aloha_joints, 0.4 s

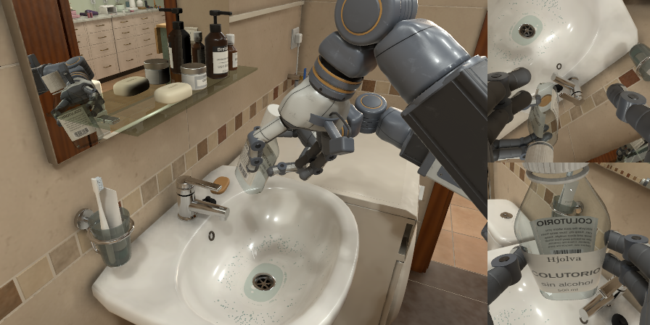R joints 19 103 26 71 -69 -1, 628 -138 1104, 68 70 -22, 73 -60 34, 63, tips 0 -44 145, 12 37 147, -12 36 147. L joints -20 128 111 -2 -102 -118, 548 -4 1164, 42 -12 -90, 69 69 23, 68, tips 0 44 145, 12 -42 147, -12 -42 146. Torso joints 552. Camera 401 440 1420, 37 -80 -48, -90 -43 0
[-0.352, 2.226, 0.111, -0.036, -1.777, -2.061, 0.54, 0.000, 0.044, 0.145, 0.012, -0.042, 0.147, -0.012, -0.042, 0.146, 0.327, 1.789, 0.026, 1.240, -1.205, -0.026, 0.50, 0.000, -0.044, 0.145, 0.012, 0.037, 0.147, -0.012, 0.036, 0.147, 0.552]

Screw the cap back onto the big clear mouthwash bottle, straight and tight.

[-0.254, 2.244, 0.099, 0.003, -1.796, -2.141, 0.54, 0.000, 0.044, 0.145, 0.012, -0.041, 0.147, -0.012, -0.042, 0.147, 0.176, 2.015, 0.033, 0.970, -1.019, 0.494, 0.38, 0.000, -0.012, 0.138, 0.012, 0.013, 0.142, -0.012, 0.014, 0.142, 0.552]
